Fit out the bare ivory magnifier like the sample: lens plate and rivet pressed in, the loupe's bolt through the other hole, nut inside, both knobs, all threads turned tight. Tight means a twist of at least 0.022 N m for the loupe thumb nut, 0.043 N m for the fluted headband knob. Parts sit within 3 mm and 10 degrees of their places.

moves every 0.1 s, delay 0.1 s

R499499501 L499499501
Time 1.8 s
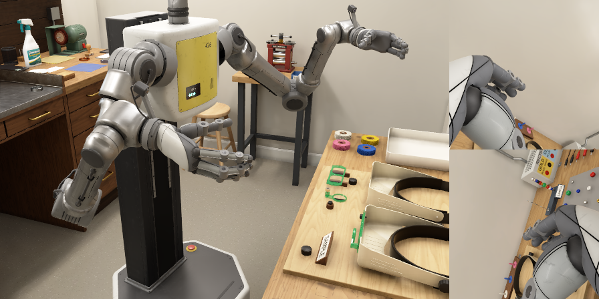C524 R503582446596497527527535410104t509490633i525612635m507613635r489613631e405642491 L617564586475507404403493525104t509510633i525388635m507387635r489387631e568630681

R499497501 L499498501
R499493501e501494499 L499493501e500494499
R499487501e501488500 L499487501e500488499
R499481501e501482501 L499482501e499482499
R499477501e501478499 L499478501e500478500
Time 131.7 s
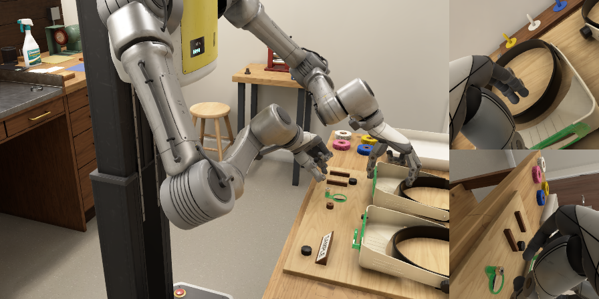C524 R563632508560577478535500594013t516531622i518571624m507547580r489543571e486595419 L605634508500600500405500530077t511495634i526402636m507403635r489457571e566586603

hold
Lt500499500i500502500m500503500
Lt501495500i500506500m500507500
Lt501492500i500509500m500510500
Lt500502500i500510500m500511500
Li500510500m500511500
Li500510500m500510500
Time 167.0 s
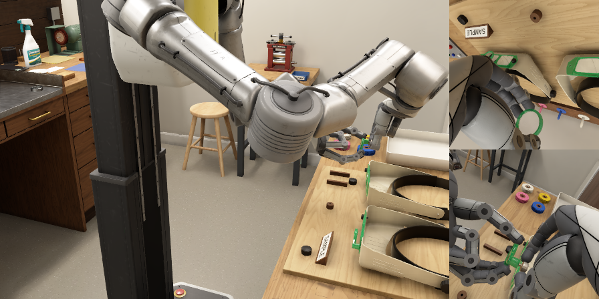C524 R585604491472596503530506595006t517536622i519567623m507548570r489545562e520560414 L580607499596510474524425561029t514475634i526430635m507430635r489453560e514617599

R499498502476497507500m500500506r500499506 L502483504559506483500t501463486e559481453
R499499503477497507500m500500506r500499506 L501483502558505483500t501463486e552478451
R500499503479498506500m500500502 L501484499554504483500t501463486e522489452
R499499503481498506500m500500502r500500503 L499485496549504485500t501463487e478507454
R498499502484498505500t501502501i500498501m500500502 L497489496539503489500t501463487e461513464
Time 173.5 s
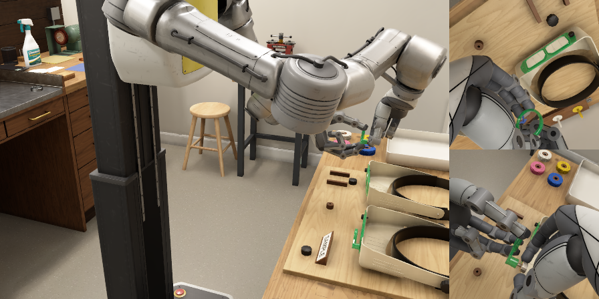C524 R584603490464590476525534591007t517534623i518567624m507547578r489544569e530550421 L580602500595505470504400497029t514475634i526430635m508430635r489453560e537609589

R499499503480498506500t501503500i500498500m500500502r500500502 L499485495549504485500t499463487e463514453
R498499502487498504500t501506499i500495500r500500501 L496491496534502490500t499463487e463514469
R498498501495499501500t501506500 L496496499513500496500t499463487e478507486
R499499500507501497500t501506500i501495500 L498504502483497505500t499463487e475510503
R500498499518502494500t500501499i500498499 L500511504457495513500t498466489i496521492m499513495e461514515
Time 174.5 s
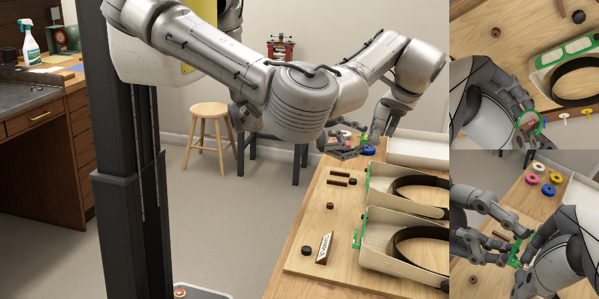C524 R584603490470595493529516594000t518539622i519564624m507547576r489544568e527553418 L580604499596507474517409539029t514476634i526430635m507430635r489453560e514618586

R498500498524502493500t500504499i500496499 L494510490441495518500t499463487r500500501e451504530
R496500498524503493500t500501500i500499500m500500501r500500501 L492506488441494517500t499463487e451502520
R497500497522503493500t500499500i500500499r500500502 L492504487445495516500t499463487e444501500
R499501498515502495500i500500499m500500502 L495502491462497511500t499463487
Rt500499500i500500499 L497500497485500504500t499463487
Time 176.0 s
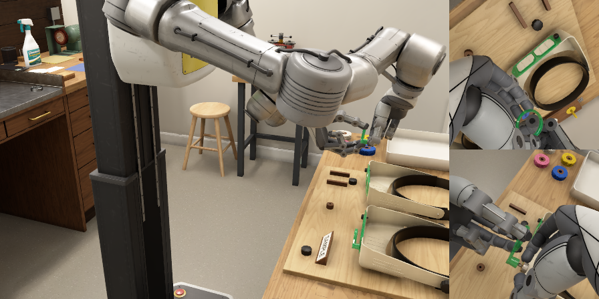C524 R584603490462588470524540588006t517535622i518567624m507547579r489544571e532548423 L581601500595505470500401483030t514476634i524430635m507430635r489453560e538610585

R498499502485498504500t501505500i500496500 L496489495539503489500t497463487e466512465
R497499502492499502500i500495500 L495494497522501494500t497463487i498522492e477508481
Rt501505500i501494500 L497497498508500497500t497463487e492502493
R500499501499500500500t500501499i500499499 Lt497463487
Rt501504498i501496498m500500499r500500499 Lt497463487
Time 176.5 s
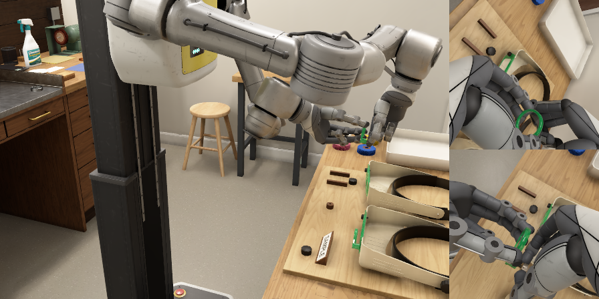C524 R584603490458579454519557580001t518538623i519564625m507547580r489544571e539543432 L580597499595506469485421441029t514476634i524430635m507430635r489453560e530612571

Rt501506498i501495497m500500496r500500497 Lt497463487
Lt497464487i498522492m500513495
R498499500507501498500m500500496r500500497 L498503502484498504500t495468490i498520493m500511496
R498498499516502495500m500500497r500500497 L499509505463496511500t495469490i498519493m500510496
R498498498522502493500m500500497r500500497 L498513504448494516500t494473492i498517494m500509497
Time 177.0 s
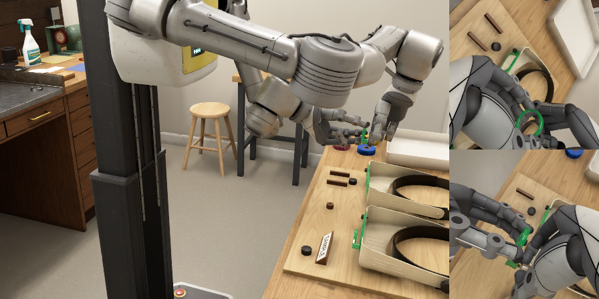C524 R584603490459582459521552583000t518539623i519563624m507547575r489544567e539544431 L581598499595505470490412453030t514476634i526430635m507430635r489453560e528613571

R497498497523502492500m500500497r500500497 L497514502444494517500t495469490i497519493m500511496e461513530
R498498497523503492500 L496514500442494517500t496465488i496521492m499513495e488505546
R499499498524503493500m500501497r500501498e473522476 L496515497442494518500t497463487i496522492e495501555
R499500499524502493500 L496514494442495519500t497463487e473503545
R499500498523502493500r500501499 L495511491442495518500t497463487m500514495e456504535
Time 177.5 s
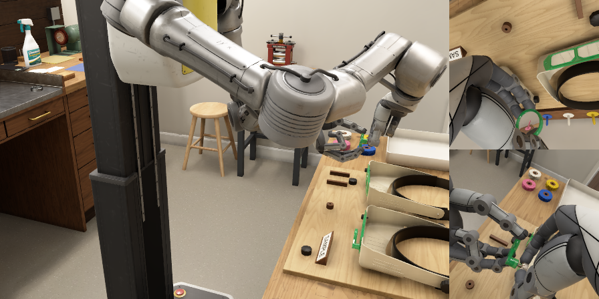C524 R584603491471596499529510595000t518539622i519563624m507547571r489544563e525554416 L580606499597508475520416550029t514475634i526430635m507430635r489453560e514618590

R497500497523503493500t500502499i500498499m500500501 L493508489442494517500t496463486m500514494e452502525
R497500497523503493500t500499500i500501500m500499501r500499501 L492505487443495517500t497463486e446501508
R498500498518502494500 L494503490457497512500t497463486e451501494
R499500499510501497500t500499500 L497502495478499506500t497464487
R500500501497500501500t500499500i500500499 L500500502508502496500t497464487
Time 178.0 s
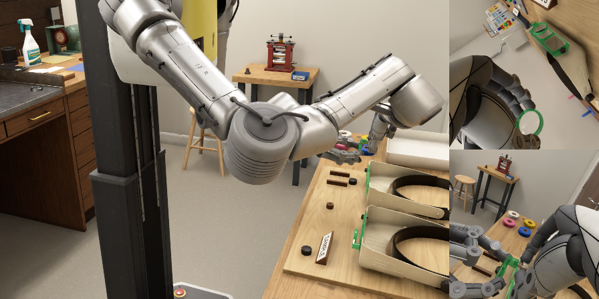C524 R584603491483593534532472591002t518538623i519565624m507547571r489544564e511568410 L577609493596514475526494596029t514475634i527430635m508430635r489453560e488619597

R501500504485498505500t500498500i500502500 L504499510536504488500t496468490i496520493m499512496r500500499e559497519
R502499505478498507500t500497500i500503500 L506495515553506483500t494474492i496517494m499509497e578493511
R501498505476498508500i500502500 L506492516558507482500t495470490i496519493m499511496e579490494
R499498503476497508500t500498500m500500504r500500503 L503489512559507482500t496466488i496521492m499513494e574488476
R498498502476497507500m500500506r500500505 L502486508559506482500t497463487i496523491m499515493e567486463
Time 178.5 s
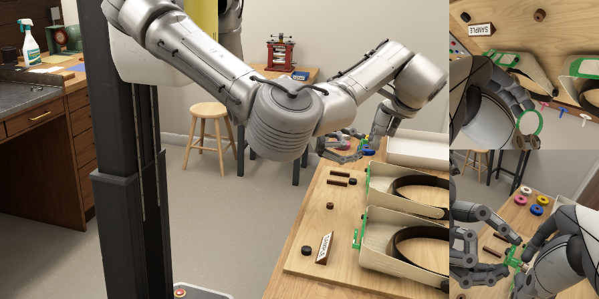C524 R585603491473596506530503595006t517535622i519568624m507547571r489544564e520559413 L579607499596508474524427564029t514475634i526430635m507430636r489453560e512617601

R499498502476497507500i499499500m500500507r500500505 L502483505559505482500t497464487e560482454
R500499503476498507500r500500504 L502482502559505482500t497464487m499514494r500500501e550481450
R500500503477498507500 L501483499557505482500t497464487e528486450
R499500503478497506500m500501502 L500484496555504483500t497464487e485504451
R498498503482497505500t501504500i501497500r500500501 L497487495544503487500t497464487e465512461
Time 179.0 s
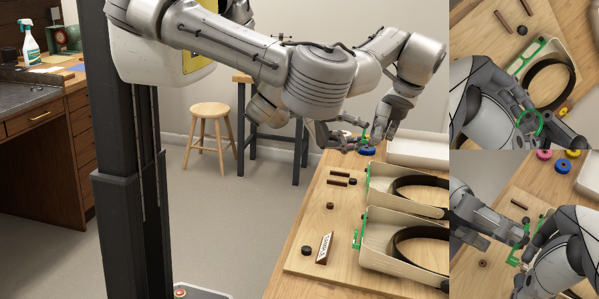C524 R584603490461585466523545586007t517534623i518567624m507547579r489544570e534546425 L581599500595504469494405468029t514475634i526430635m507430635r489453560e539609581

R498498502490498502500t501505500i501495500 L495493497526501493500t497464487e474508477
R498498501501500499500t501505500i501495500 L497499500498499500500t497464487e480507495
R499499499513502496500t501505500i500499500 L499508504469496510500t496467489i497521492m500513495e468512509
R499499498521502494500t500503499i500497499 L499513505450495516500t494473492i497518494m500509497r500500499e456516519
R498498497524502492500t501505498i501494497m500500497r500500497 L497514503443494517500t495469490i496520493m500511496e458514527
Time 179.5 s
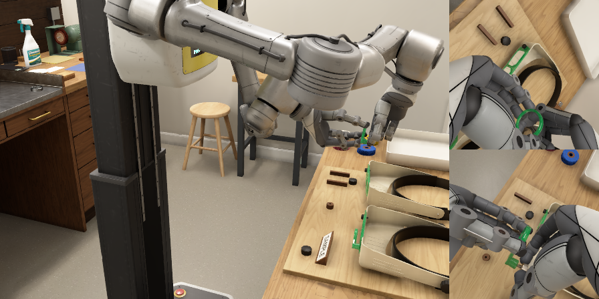C524 R584603490461585465523546586001t518539623i519565625m507547580r489544571e537544429 L581599500595506471495406466029t514475634i527430635m507430635r489453560e523614572

R497499497524503492500t500504498 L496514500442493517500t496465488i496522492m500513495e484506543
R498499498524503493500t501506498i501493497m500500496r500500497 L495514497441493518500t497463487i496523491m500514494e497500554
R499500498523503493500i501494498m500500497r500500497 L495514494441495519500t497464487e479502549
R499501498523503493500m500500497r500500497 L495512492441495518500t497464487e465503541
R497500498524503493500t500503499i500497499m500500499r500500499 L493508489442494517500t497463487r500500501e457502530
